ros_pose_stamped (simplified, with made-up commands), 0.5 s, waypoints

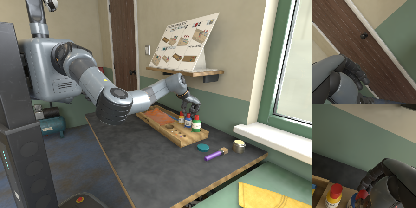R 478 -510 108, 14 18 -97, 80 -59 1, 13, tips 17 30 124, 25 60 125, 6 60 124, -14 42 56. L 432 262 93, 47 18 -86, -81 -30 -50, 25, tips 17 -26 123, 25 -67 124, 6 -67 124, -14 -67 121. Camera -308 -841 417, 79 54 -29, 56 -83 -1
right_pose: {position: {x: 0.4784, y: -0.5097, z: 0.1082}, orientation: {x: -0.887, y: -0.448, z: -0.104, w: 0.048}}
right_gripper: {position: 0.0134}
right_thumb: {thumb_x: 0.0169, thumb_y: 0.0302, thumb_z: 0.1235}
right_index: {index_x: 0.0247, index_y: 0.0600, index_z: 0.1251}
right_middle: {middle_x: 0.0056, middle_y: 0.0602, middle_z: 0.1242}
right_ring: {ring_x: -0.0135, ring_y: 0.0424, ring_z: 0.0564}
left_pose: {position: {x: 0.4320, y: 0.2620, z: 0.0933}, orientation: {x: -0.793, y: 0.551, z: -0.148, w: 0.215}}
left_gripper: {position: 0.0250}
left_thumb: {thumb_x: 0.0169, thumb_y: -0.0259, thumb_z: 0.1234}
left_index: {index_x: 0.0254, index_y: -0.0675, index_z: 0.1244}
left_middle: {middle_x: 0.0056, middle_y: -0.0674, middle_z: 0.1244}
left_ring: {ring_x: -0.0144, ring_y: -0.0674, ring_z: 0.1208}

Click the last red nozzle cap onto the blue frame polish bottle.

right_pose: {position: {x: 0.4777, y: -0.5098, z: 0.1126}, orientation: {x: -0.887, y: -0.447, z: -0.101, w: 0.051}}
right_gripper: {position: 0.0000}
right_thumb: {thumb_x: 0.0214, thumb_y: 0.0620, thumb_z: 0.1104}
right_index: {index_x: 0.0227, index_y: 0.0413, index_z: 0.1174}
right_middle: {middle_x: 0.0056, middle_y: 0.0464, middle_z: 0.1174}
right_ring: {ring_x: -0.0134, ring_y: 0.0421, ring_z: 0.0567}
left_pose: {position: {x: 0.4322, y: 0.2617, z: 0.0935}, orientation: {x: -0.792, y: 0.551, z: -0.148, w: 0.215}}
left_gripper: {position: 0.0248}
left_thumb: {thumb_x: 0.0170, thumb_y: -0.0256, thumb_z: 0.1237}
left_index: {index_x: 0.0260, index_y: -0.0680, index_z: 0.1248}
left_middle: {middle_x: 0.0056, middle_y: -0.0678, middle_z: 0.1243}
left_ring: {ring_x: -0.0143, ring_y: -0.0677, ring_z: 0.1209}
